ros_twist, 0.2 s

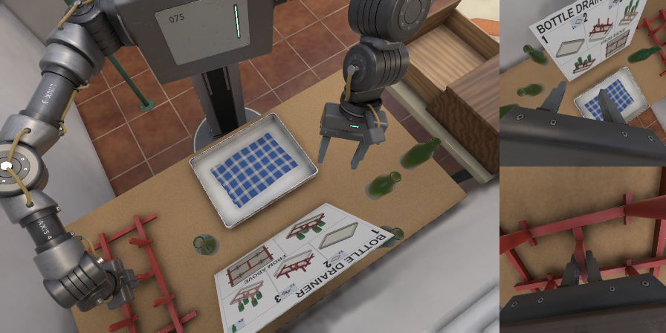R 630 -419 855, 0 0 -100, -98 -20 0, 14. L 547 177 1134, 36 -21 -91, -50 -87 0, 60. Base. Camera 700 -38 1678, -34 5 -94, 30 95 -5

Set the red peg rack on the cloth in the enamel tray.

right_twist: {linear: {x: 0.000, y: 0.000, z: 0.060}, angular: {x: 0.00, y: 0.00, z: 0.13}}
right_gripper: {position: 0.000}
left_twist: {linear: {x: 0.000, y: 0.000, z: 0.000}, angular: {x: 0.00, y: 0.00, z: 0.00}}
left_gripper: {position: 0.060}
cmd_vel: {linear: {x: 0.000, y: 0.000}, angular: {z: 0.00}}
